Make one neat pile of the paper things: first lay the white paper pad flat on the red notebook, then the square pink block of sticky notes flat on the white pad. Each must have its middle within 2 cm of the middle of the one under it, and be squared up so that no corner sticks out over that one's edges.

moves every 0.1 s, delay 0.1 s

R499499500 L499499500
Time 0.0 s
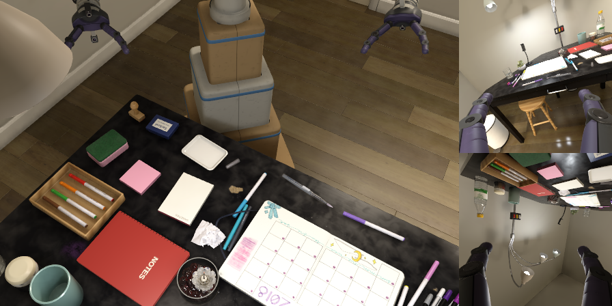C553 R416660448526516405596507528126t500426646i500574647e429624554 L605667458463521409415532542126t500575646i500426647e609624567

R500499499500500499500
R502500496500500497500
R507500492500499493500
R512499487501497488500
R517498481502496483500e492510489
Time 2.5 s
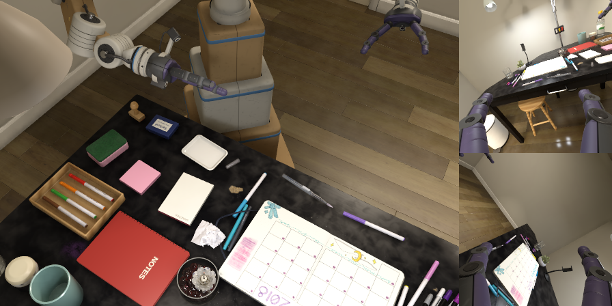C553 R491647400592519466487433427126t500426646i500574647e400630471 L605667458463521409415532542126t500575646i500426647e609624567

R486509482530508504500e487475472
R481508481528510504500e488475476
R478506480526512505500e490476479
R477505482522513504500e490478483
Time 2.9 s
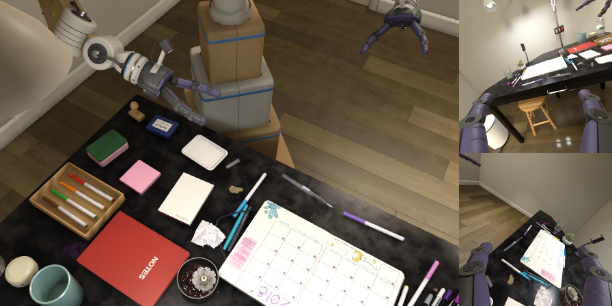C553 R484652392587537467479468408126t500426646i500574647e395620462 L605667458463521409415532542126t500575646i500426647e609623567

R477504483519513503500e491480486
R478502485516512503500e493482489
R481501487513511502500e495486491
R484500490510509502500e495488494
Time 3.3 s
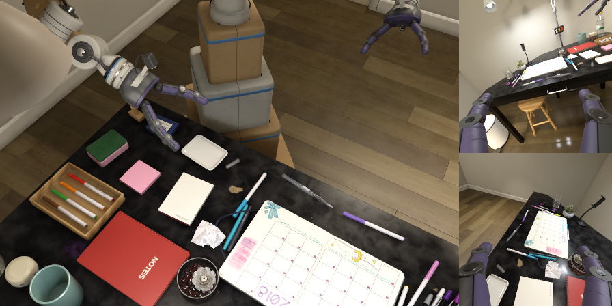C553 R475654385579550464463492408126t500426646i500574647e392613457 L605667458463521409415532542126t500575646i500426647e609623567

R487500493507507501500e497492495
R492499496504504501500e499495497
R496499499
R499498501500501500500
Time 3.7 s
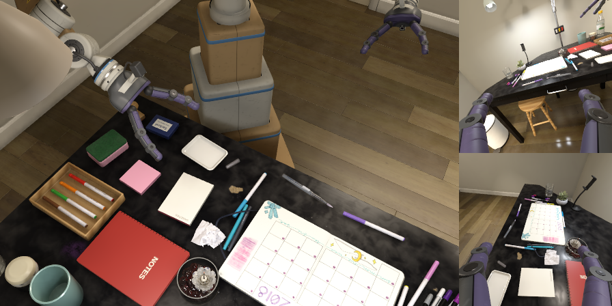C553 R471655382575554462455500411126t500426646i500574647e391611456 L605667458463521409415532542126t500575646i500426647e609624567

R500498501
hold
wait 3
R499498502
hold
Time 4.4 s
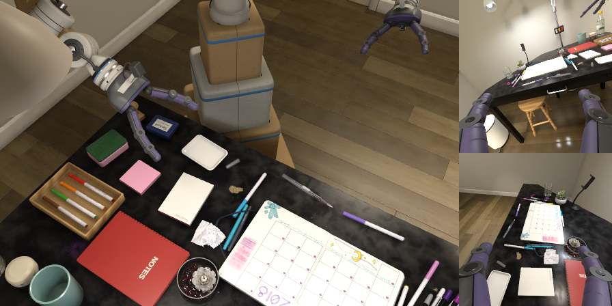C553 R470655382575554462454500411126t500426646i500574647e390611456 L605667458463521409415532542126t500575646i500426647e609623567

R499498502
hold
hold
R500499501
R500502501e503505499 L500502500e499505499
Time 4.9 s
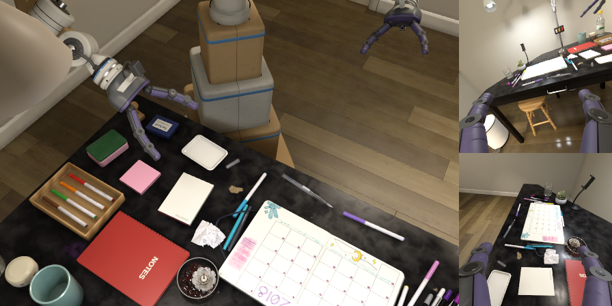C553 R470655382575554462454500411126t500426646i500574647e390611456 L605667458463521409415532542126t500575646i500426647e609623567

R500508501e504513500 L500508501e498511498
R500514501e504521500 L500514501e498518499
R500519501e504526500 L500519501e498523499
R500523501e505528501 L499523501e498525498
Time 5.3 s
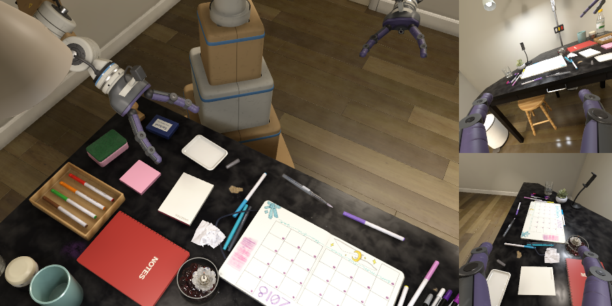C553 R470660382575554462454500411126t500426646i500574647e391619457 L605672458463521409415532542126t500575646i500426647e608630567

R499525501e505528501 L499525501e498524497
R499524501e505527501 L499524501e499524497
R499522502e504525500 L500522501e499523498
R500519501e503523499 L500519501e500522499
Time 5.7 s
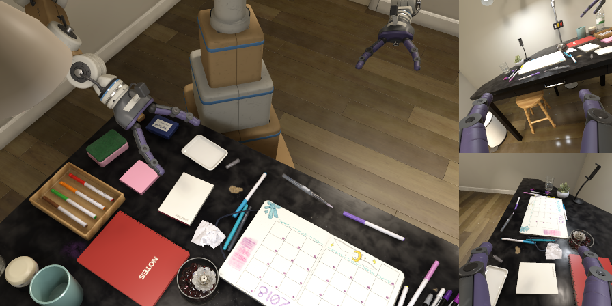C553 R470669382575554462454500411126t500426646i500574647e393627457 L605681458463521409415532542126t500575646i500426647e607638566

R500519501e502523499 L500519501e500522499
R500520501e503524499 L499520501e499522499
R499519501e502523499 L499519500e499522499
R499519501e502522499 L500519500e499522499
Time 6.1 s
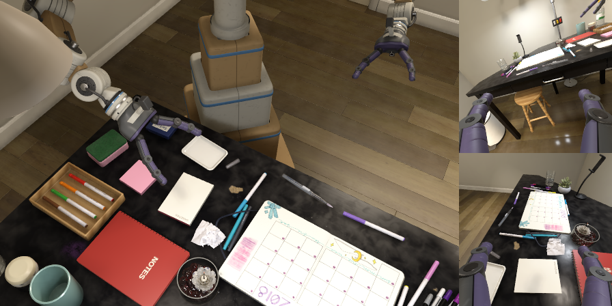C553 R470678382575554462454500411126t500426646i500574647e393637458 L605690458463521409415532542126t500575646i500426647e607647566

R499520501e503524499 L500521501e499523499
R500521501e503524499 L500521501e499522499
R500519501e502523499 L500518501e500521500
R500518501500500500500e502523499 L500518501e500521500
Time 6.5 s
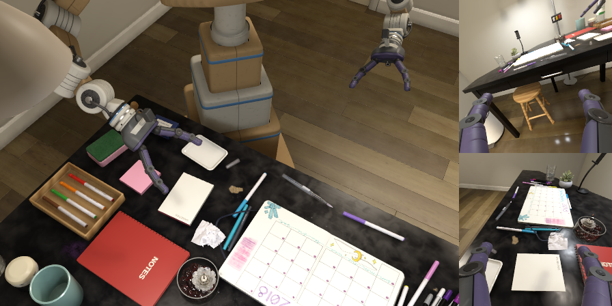C553 R470688382575554462454500411126t500426646i500574647e394650458 L605700458463521409415532542126t500575646i500426647e606658566

R500520501e503524499 L499520501e499523499
R500520501e503524499 L499520501e499522499
R499520501e503524500 L499521501e499523499
R499519501e502524499 L500519501e499522499
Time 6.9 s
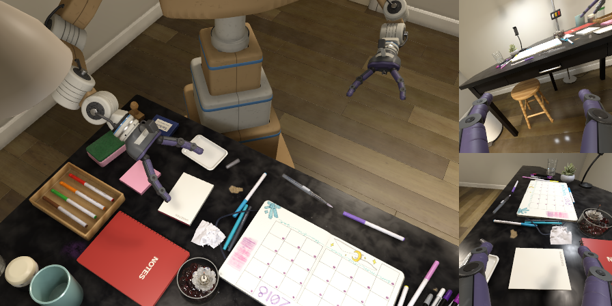C553 R470697382575554462454500411126t500426646i500574647e395660458 L605709458463521409415532542126t500575646i500426647e606668566

R500515501e502523499 L500515500e499521500
R500510501e502520498 L500510500e499518501
R500504501e502511499 L500504501e499510500
Re502503499
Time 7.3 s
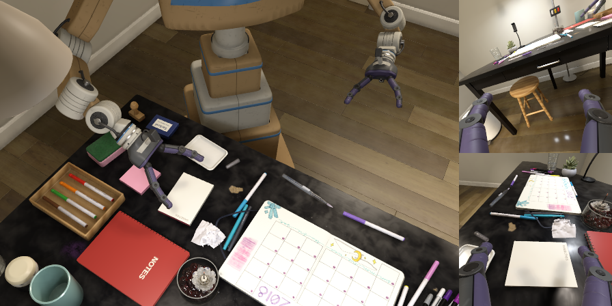C553 R470703382575554462454500411126t500426646i500574647e395667458 L605715458463521409415532542126t500575646i500426647e606674566

hold
hold
hold
R499507498
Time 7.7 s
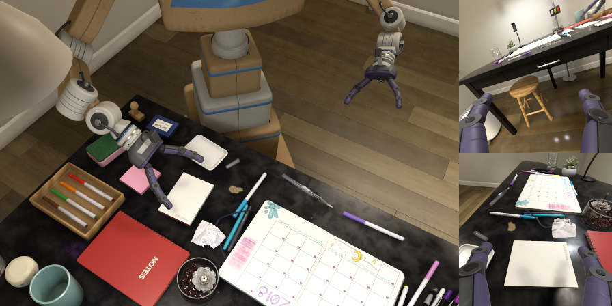C553 R470703382575554462454500411126t500426646i500574647e395668458 L605715458463521409415532542126t500575646i500426647e605675566

R499515495500499500500
R499520494
R498521494
R499519497
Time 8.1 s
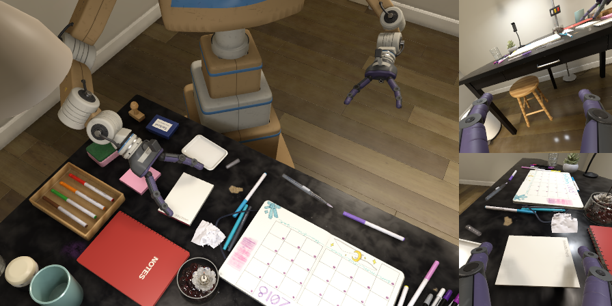C553 R470711379575554463455500410126t500426646i500574647e398669456 L605715458463521409415532542126t500575646i500426647e605675566

R499516499
R499511500
R500507501
hold
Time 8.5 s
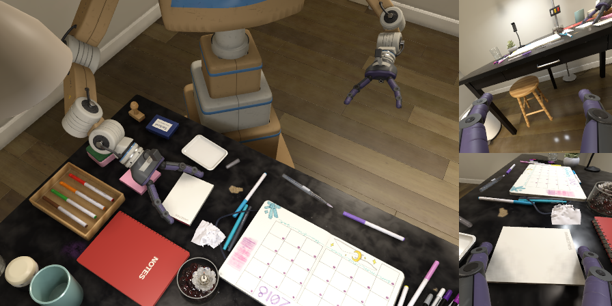C553 R470717379575554462455500411126t500426646i500574647e400670456 L605715458463521409415532542126t500575646i500426647e605675566

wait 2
Rt500505500i500495500
R499500501
Ri500494500
Rt500505500i500494500
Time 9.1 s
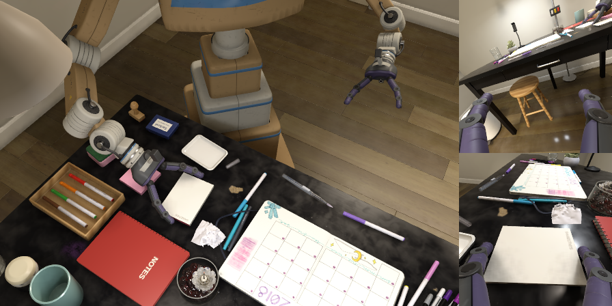C553 R470717379575554462455500411126t500428646i500572646e400670456 L605715458463521409415532542126t500575646i500426647e605675566

Rt500505501i500494501
Ri500497501
Rt500504502i500491503
Rt500508503i500484504
Rt500511503i500480504
R500500501
Rt500512502
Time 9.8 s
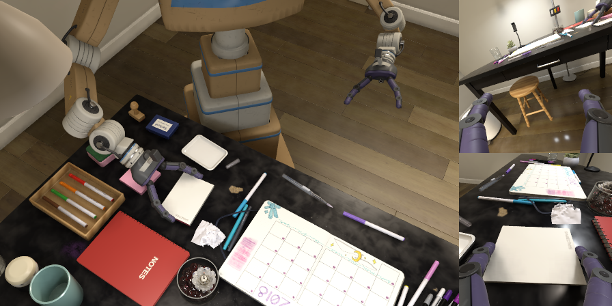C553 R470716379575554462455500411120t500431646i500568646e400670456 L605715458463521409415532542126t500575646i500426647e605675566

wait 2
R499495501
R499489500
R497480497500503500500
R495476494500508500500
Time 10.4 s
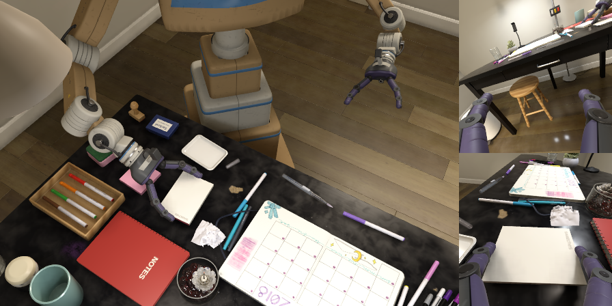C553 R470714378575554462455500411120t500431646i500568646e400669456 L605715458463521409415532542126t500575646i500426647e605675566

R493477491500513500500
R492480489500516500500
R491484488499517500500
R491486487499518500500
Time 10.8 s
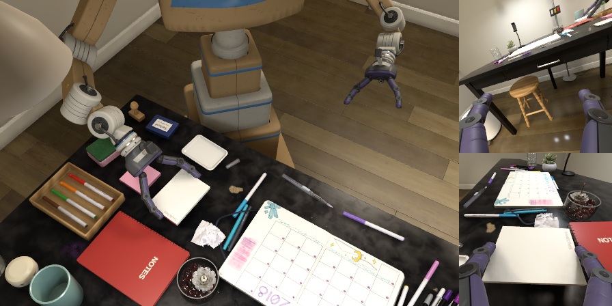C553 R466705373564555446436500423120t500431646i500568646e397671460 L605715458463521409415532542126t500575646i500426647e605675566

R491488486500519500500
R491491485500519499500
R490492485499519499500
R490493485499518500500
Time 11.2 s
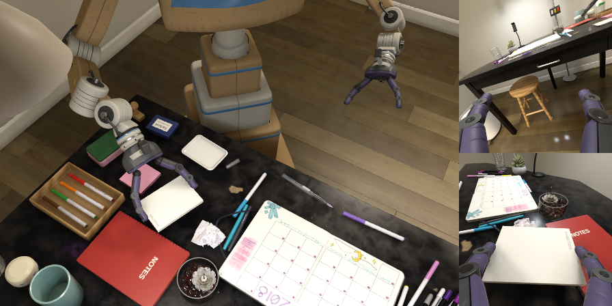C553 R461701366548554431418500443120t500431646i500568646e400674462 L605715458463521409415532542126t500575646i500426647e605675566

R490495485500518501500
R490496485500519500500
R491497485500519500500
R491497485500518500500e514503494
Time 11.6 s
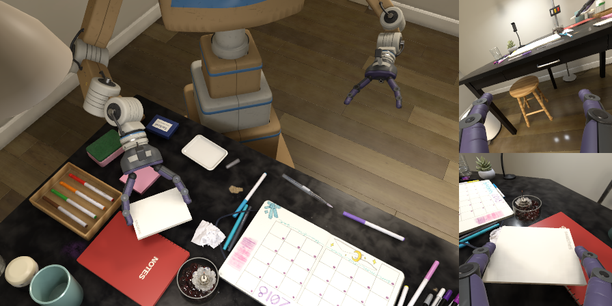C553 R457700359528554421406501467120t500431646i500568646e405677462 L605715458463521409415532542126t500575646i500426647e605675566

R491498485499518501500e513500492
R490499485499519501500e514499490
R491501485500519500500
R491501485500519500500
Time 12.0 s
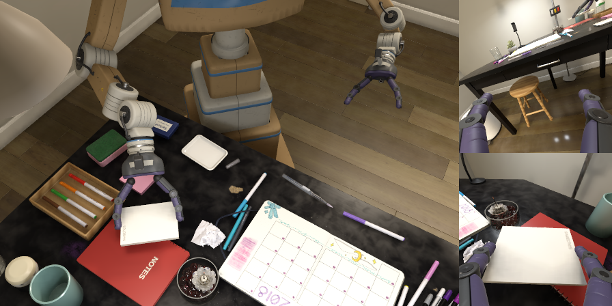C553 R452700352506555417400501493120t500431646i500568646e411677458 L605715458463521409415532542126t500575646i500426647e605675566

R491501486499518501500
R492502486499518501500
R492503486500519501500 L499499501
R493504487500519501500
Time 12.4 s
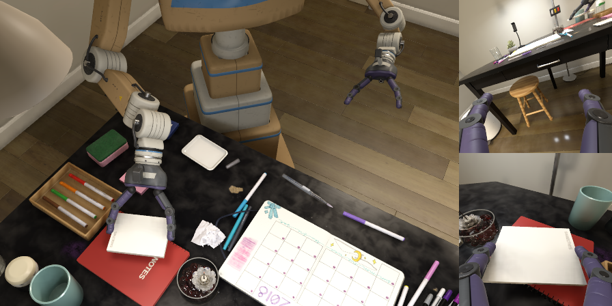C553 R449702347487555417401501516120t500431646i500568646e417674452 L605715458463521409415532542126t500575646i500426647e605675566

R493505488499518501500
R494506489499518501500
R495506492499516501500
R497505494500514501500
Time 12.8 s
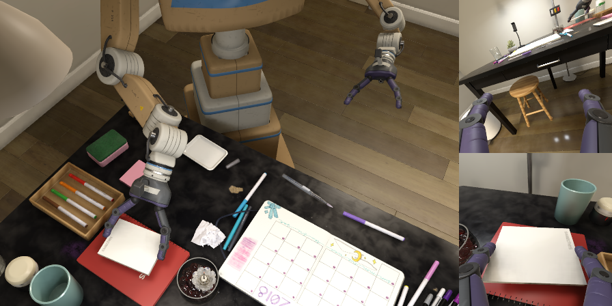C553 R445705342466555424409500541120t500431646i500568646e430669445 L605716458463521409415532542126t500575646i500426647e605675566

R498504497500510500500
R499502499500507500500
R498501501
hold
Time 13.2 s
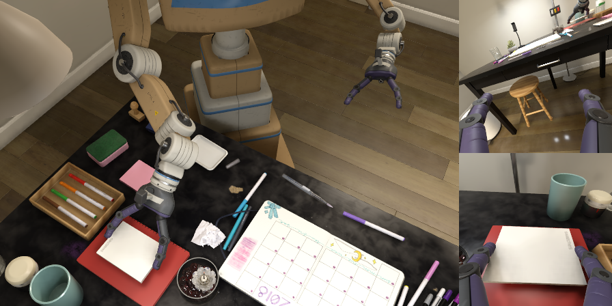C553 R445707341455555429415500553120t500431646i500568646e442663441 L605716458463521409415532542126t500575646i500426647e605675566

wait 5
R498498501
hold
hold
hold
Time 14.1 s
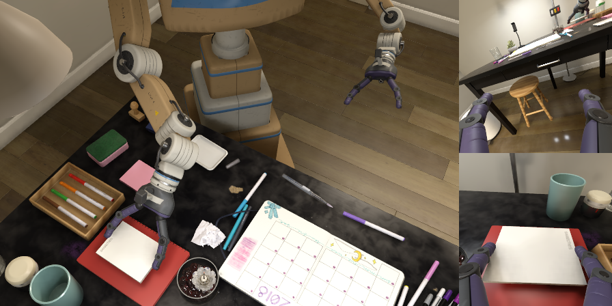C553 R444707341456555429415500553120t500431646i500568646e442663441 L605716458463521409415532542126t500575646i500426647e605675566

R499504500499501500500
R499509500
R500511501500500500500
R499510501
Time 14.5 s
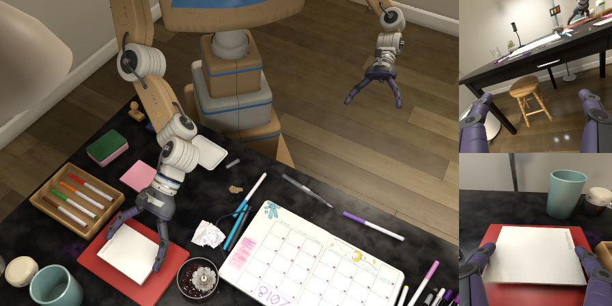C553 R444711340455554429416500554120t500431646i500568646e445662441 L605716458463521409415532542126t500575646i500426647e605675566

R499506501
R499502501
hold
hold
